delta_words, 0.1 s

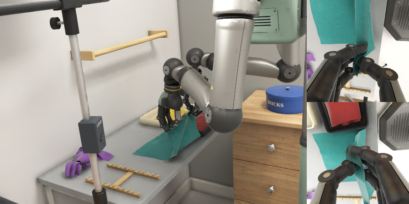R 121 493 1362, -10 99 5, 78 11 -61, 0, tips 0 -4 144, 23 -6 143, 0 10 150, -23 0 145. L 15 493 1208, -14 98 11, 77 18 -61, 0, tips 0 4 144, 23 6 144, 0 -10 151, -23 4 144. Base. Camera 1393, -3 31 95, 100 9 0

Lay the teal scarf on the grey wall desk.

R left 15 down 4 away 12 tipnear 1 tipright 2t500511495i500500500m500484493r500499499 L left 14 down 5 away 11 tipnear 1 ccw 1 tipright 2t500489495i500500500m500516493r500499500 B500500500
